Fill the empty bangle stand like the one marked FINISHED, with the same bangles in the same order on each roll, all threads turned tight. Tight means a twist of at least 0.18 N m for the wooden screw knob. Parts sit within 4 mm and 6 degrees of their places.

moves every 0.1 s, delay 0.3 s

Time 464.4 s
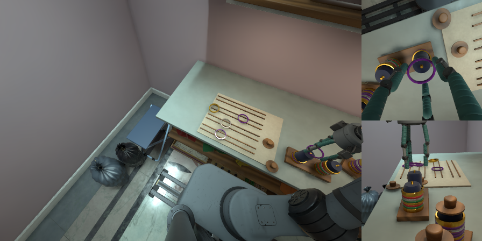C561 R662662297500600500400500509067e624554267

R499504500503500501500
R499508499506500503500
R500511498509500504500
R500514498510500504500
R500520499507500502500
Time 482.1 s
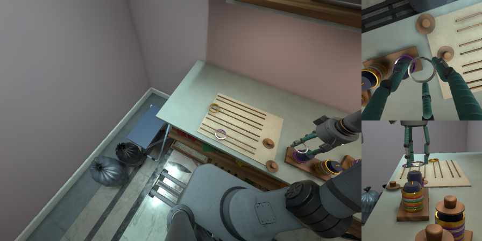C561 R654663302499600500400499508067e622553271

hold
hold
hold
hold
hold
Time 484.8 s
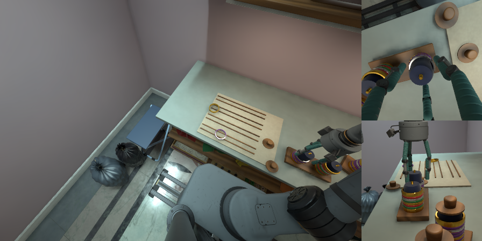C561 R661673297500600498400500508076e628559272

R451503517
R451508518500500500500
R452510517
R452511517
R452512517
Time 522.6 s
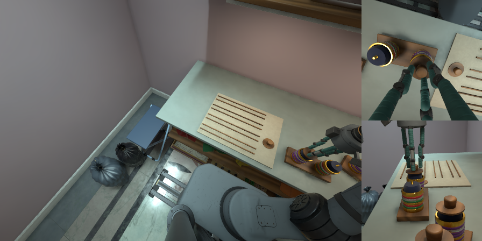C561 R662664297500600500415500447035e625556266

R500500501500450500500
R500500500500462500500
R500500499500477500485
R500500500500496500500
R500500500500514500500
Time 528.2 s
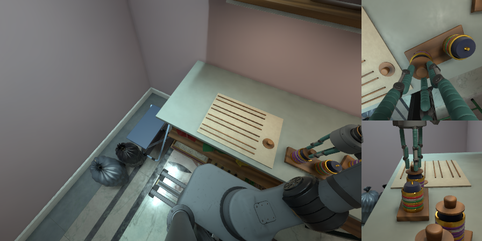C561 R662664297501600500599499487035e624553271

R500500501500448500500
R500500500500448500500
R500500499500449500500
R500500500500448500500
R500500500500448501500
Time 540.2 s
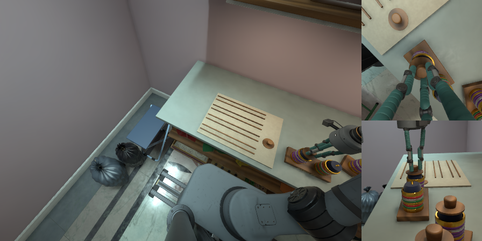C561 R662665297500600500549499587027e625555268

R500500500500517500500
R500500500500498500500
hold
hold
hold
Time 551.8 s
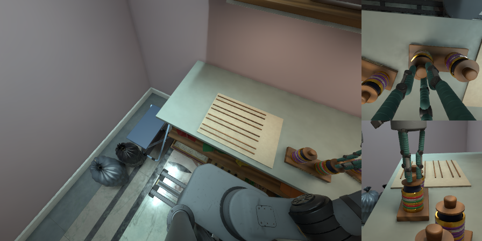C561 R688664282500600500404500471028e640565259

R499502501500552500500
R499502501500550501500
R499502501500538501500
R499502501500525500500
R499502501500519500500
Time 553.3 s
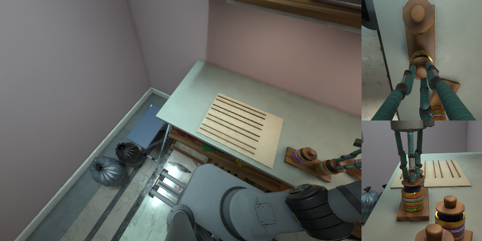C561 R688664282500600500488500599027e640563262

R499502501500545500500
R499502501500551500500
R499502501500550500500
R499502501500538500500
R499502501500525500500
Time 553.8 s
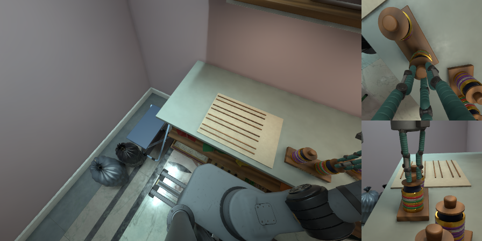C561 R688664282500600500540500592027e640563263

R499502501500519500500
R499502501500517500500
R499502501500517500500
R499502501500520500500
R499502501500532500500
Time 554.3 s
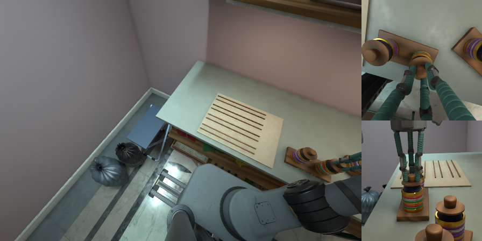C561 R688664282500600500588500547027e639562264

R499502501500545500500
R499502501499551500500
R499502501499550500500
R499502501500538500500
R499502501500526500500
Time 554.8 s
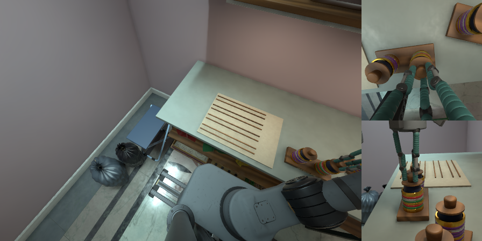C561 R688664282500600500599500488027e639562266

R499502501500519500500
R499502501500517500500
R499502501500517500500
R499502501500520501500e501501499
R499502501500532501500
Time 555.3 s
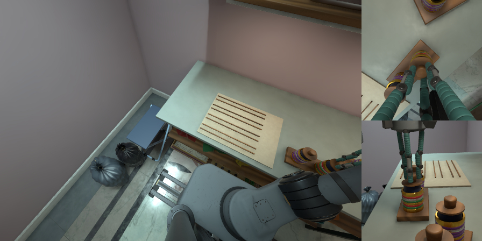C561 R688664282500600500579500439027e639562267

R499502501500542500500
R499502501499529500500
hold
R499502501500502501500
hold
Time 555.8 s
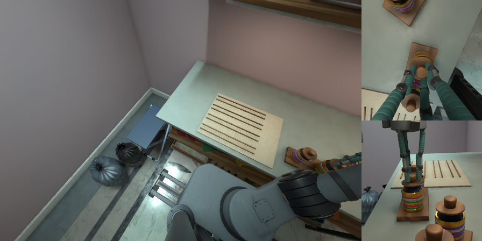C561 R688664282500600500539500408027e638562268

hold
R500500500500500500500
hold
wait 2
R499501501500492500510
R499501501500482500508
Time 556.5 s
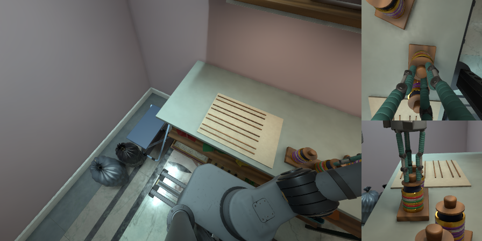C561 R688664282500600500530500405027e638562268

R499501501500467500500
R500500500500454501500
R500500500500448501500
R500500499501446500500
R500500500501445500500
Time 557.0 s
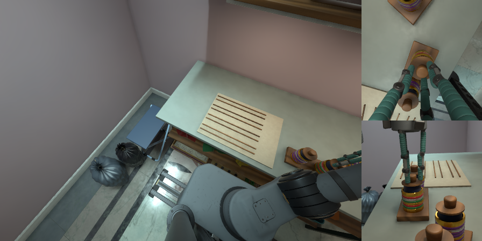C561 R687664282500600500570500429035e639562267

R500500500500446500500
R500500500500446500500
R500500500500446501500
R500500500500446501500
R501500500501446500500
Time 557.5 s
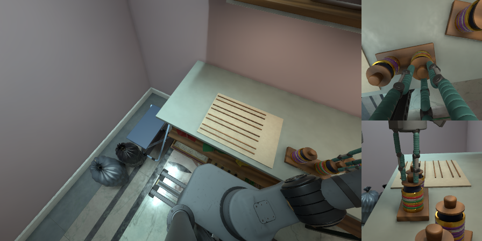C561 R687665282500600500599500513035e639562266

R501500500501446500500
R500500499500447501500
R500500500500446501500e501503493
R500500500501445500500
R500500499501446500500
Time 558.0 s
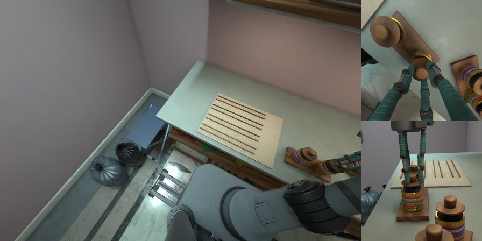C561 R688664282500600500541500591035e639563264

R500500500500447500500
R500500501500447500500
R500500500500445501500
R500500499500446501500
R500500500500446500500
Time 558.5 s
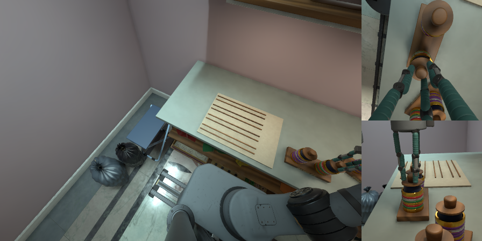C561 R688664282501600500443500582035e640563261

R500500501500446500500
R500500500500446501500
R500500499500446501500
R500500500500446500500
R500500500500447500500
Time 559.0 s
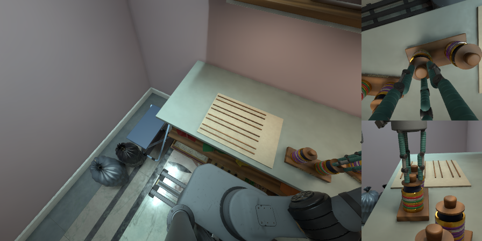C561 R688664282500600500400500494035e640564260

R500500500500448500500
R500500500501461501500
R500500500500477501485
R500500500500496500500
R500500501500513499500e499502497
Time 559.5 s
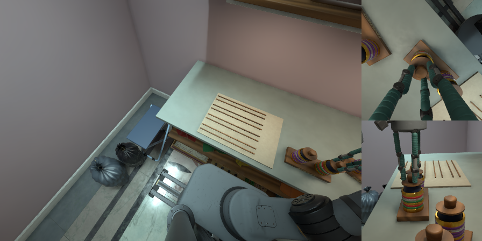C561 R688664282500600500454500411035e640565259

R500500500500532500500
R499500501500543500500
R499500501500536500500
R499500501500524500500
R499500501500518500500
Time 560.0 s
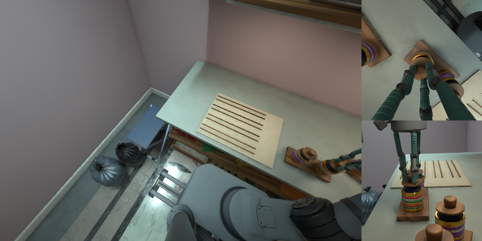C561 R688664282500600500433500426028e640566259

R499500501500517500500
R499500501500517500500
R499500501500519500500
R499500501500531500500
R499500501500544500500
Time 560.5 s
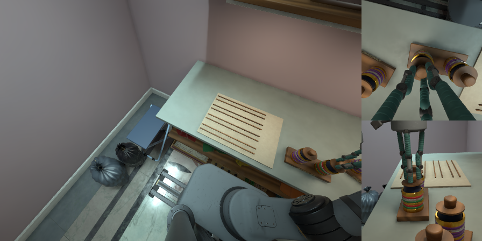C561 R688664282500600500406500465027e640565259

R499500501500550500500
R499500501500551500500
R499500501500551500500
R499500501500549500500
R499500501499537500500
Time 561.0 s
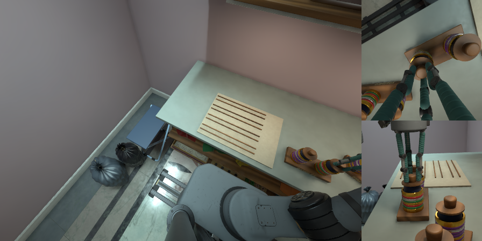C561 R688664282500600500409500542027e640564261

R499500501499524500500
R499500501500518500500
R499500501500517500500
R499500501500517500500
R499500501500519500500
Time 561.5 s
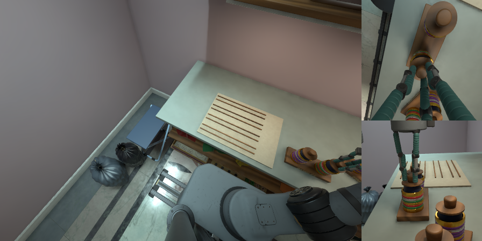C561 R688665282500600500452500588027e640564262

R499500501500531500500
R499500501500542500500
R499500501500536500500
R499500501500524500500e499500499
R499500501500518500500
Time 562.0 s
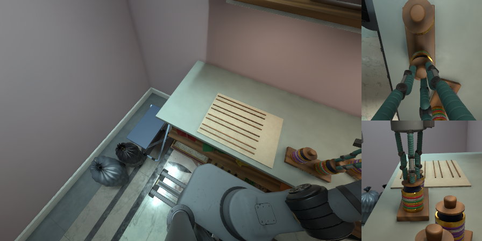C561 R688665282500600500494500600027e640563263

R499500501500517500500
R499500501500517500500
R499500501500519500500
R499500501499531500500
R499500501499542500500
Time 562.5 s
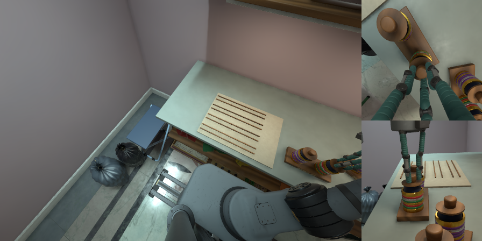C561 R688664282500600500537500593027e640563263

R499500501500536500500
R499500501500525499500
R499500501500518500500
R499500501500517500500
R499500501500517500500
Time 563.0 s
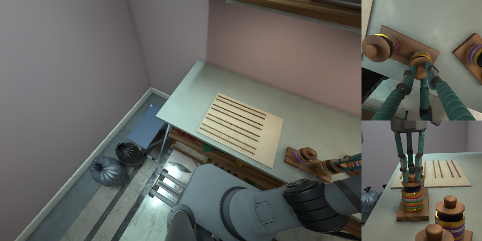C561 R688664282500600500582500557027e639563264

R499500501500519500500
R499500501500531500500
R499500501500542500500
R499500501500536500500
R499500501500524500500e500500499
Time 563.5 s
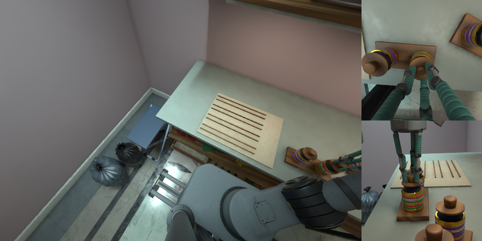C561 R688665282500600500599500516027e639562265

R499500501500518500500
R499499501500517500500
R499499501500517500500
R499499501500519500500
R499499501500531500500
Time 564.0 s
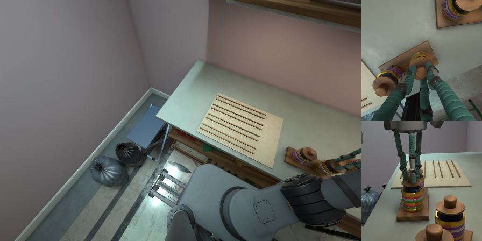C561 R688665282500600500595500470027e639562266

R499500501500544500500
R499500501499550500500
R499500501499548500500
R499500501500531500500
hold
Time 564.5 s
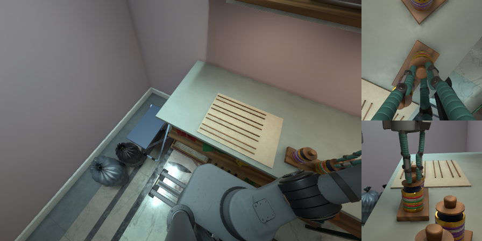C561 R688665282500600500554500416027e638562268

hold
hold
R499499501500492500510
R499499501500482500508
R499500500500466500500
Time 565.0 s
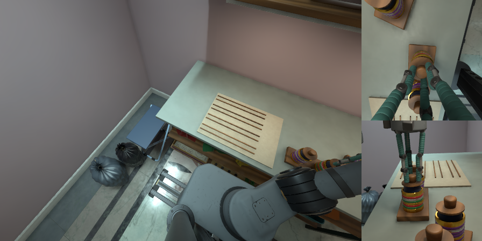C561 R688665282500600500529500404027e638562268

R500500499500453500500
R501500499500447501500
R500500500500446501500
R500500500501446500500e502499492
R500500500501446500500
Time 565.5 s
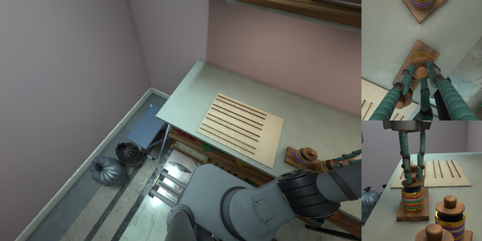C561 R687664282500600500577500436035e638562268

R500500499501447500500
R500500500500447500500
R500499500500446500500
R500499500500445501500
R501500500500445501500
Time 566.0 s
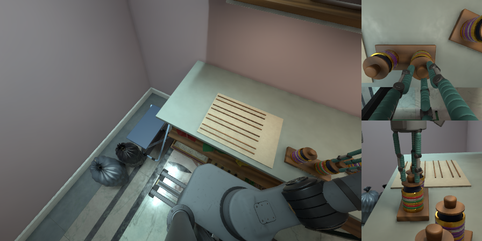C561 R687665282500600500595500532035e639562265

R501501500501446501500
R500500500501446500500
R500499500500447500500
R500499500500447500500
R500500500500445501500
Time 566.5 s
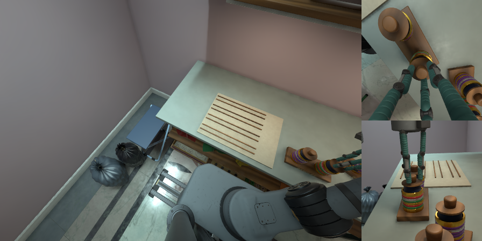C561 R687665282500600500511500599035e639563263

R500500500500446501500e501504494
R500500500500446500500
R500500499501446500500
R500500500501446501500
R500500500500446501500
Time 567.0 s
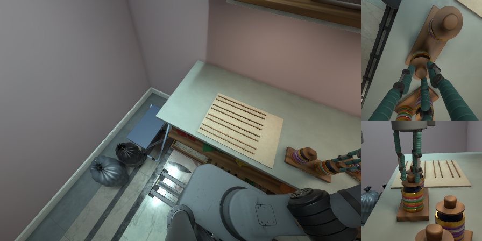C561 R687664282500600499421501562035e640564261

R500500500500446500500
R500500500500447500500
R500500500500446500500
R500500500500446500500
R500500500500448501500
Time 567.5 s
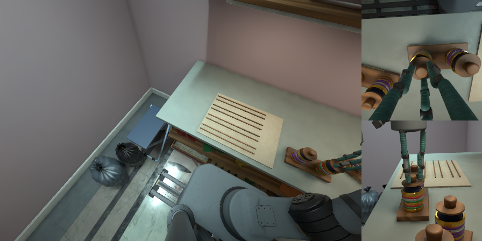C561 R688664282500600500403500475035e640565260

R500500500500461501500
R500500500500477500485
R500500500500496500500
R500500500500513500500
R499500500500532500500
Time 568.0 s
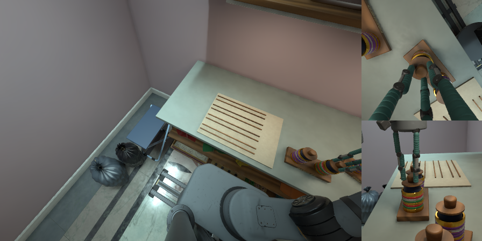C561 R688664282500600500457500410035e640565259

R499500501500546500500
R499500501500551500500e500501499
R499500501500551500500
R499500501500551500500
R499500501500552500500
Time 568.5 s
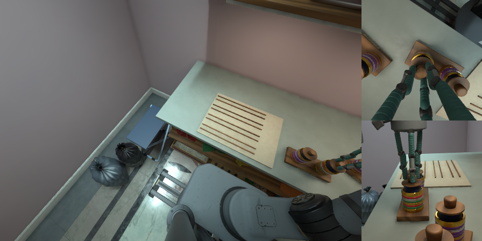C561 R688664282500600500419500441027e640565259

R499500501500552500500
R499500501500552500500
R499500501500551500500
R499500501500551500500
R499500501499552500500
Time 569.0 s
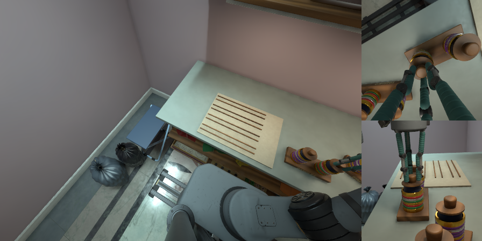C561 R688664282500600500410500543027e640564260

R499500501499552500500
R499500501500551500500
R499500501500552500500
R499500501500551500500
R499500501500552500500e499499500
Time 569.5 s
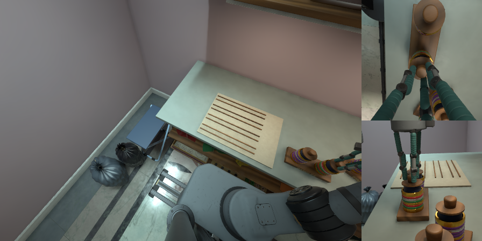C561 R688664282500600500485500599027e640563262

R499500501500552500500
R499500501500551500500
R499500501499551500500
R499500501499551500500
R499500501499551500500
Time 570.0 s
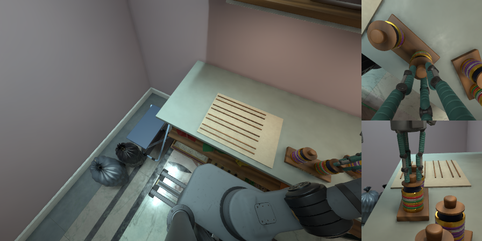C561 R688664282500600500567500575027e640563263

R499500501500552500500
R499500501500552500500
R499500501499552500500
R499500501499552500500
R499500501499551500500e499500502
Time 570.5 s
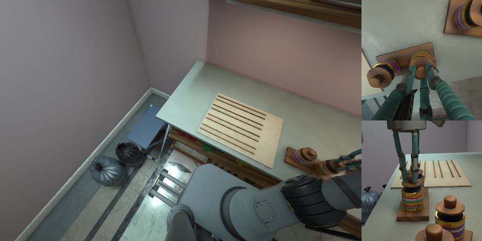C561 R688664282500600501599500487027e639562265

R499500501499551500500
R499500501500548500500
R499500501500530500500
R499500501500510500500
hold
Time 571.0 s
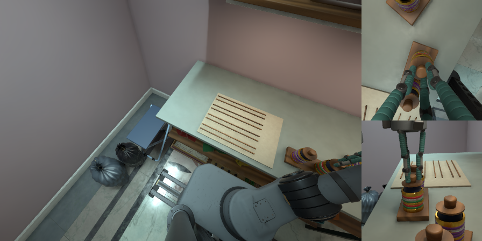C561 R688664282500600500545500411027e638562267

hold
R499500501500492500510
R499500501500482500508
R500500501500466500500
R500500499500453500500
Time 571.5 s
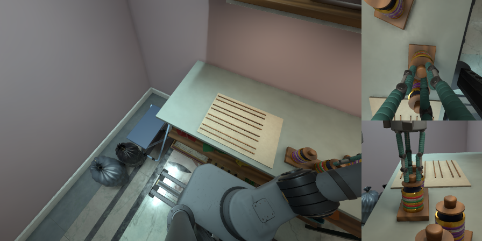C561 R688664282500600500530500405028e638562268

R500500499500447500500
R500500500500446500500
R500500500500445501500
R500500500501446501500
R501500499501446500500
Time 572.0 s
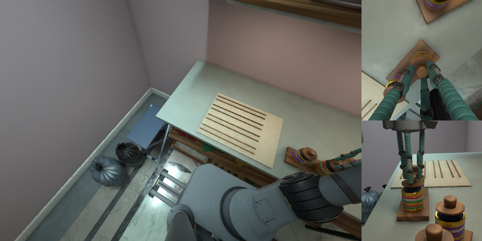C561 R687664282500600500592499462035e639562267

R501500499501446500500
R500500500500446500500
R500500501500446500500
R500500500500446501500e502503493
R500500500500447501500
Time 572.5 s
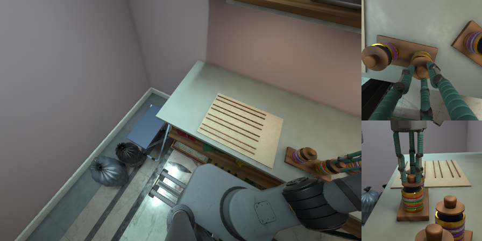C561 R688664282500600500581500559035e639562264

R500500499501446500500
R500500501501445500500
R500500500500446500500
R500500500500446501500
R500500499500446501500
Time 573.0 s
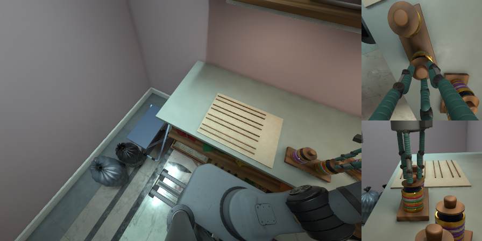C561 R687665282500600500501500600035e639563262

R500500500500446500500
R500500500500446500500
R500500500500446501500
R500500500500445501500
R500500500500446500500
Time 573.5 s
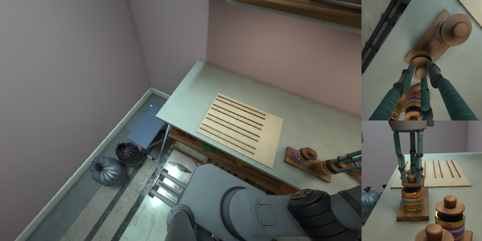C561 R688664282501600500410501544035e640564261

R500500500501446500500
R500500500500446501500
R500500500500446501500
R500500501500448500500e499504495
R500500500500461500500
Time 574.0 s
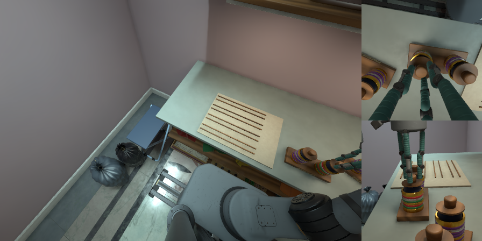C561 R688664282500600500411500455035e640564260

R500500499500478500485
R500500500500497500500
R500500500500513500500
R500500500500531500500
R499500501500545500500
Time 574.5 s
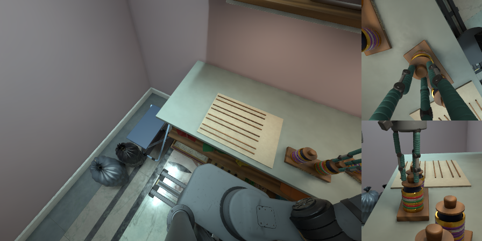C561 R688664282500600500460500408031e640566259

R499500501500551500500
R499500501500552500500
R499500501500552500500
R499500501500551499500
R499500501500552499500
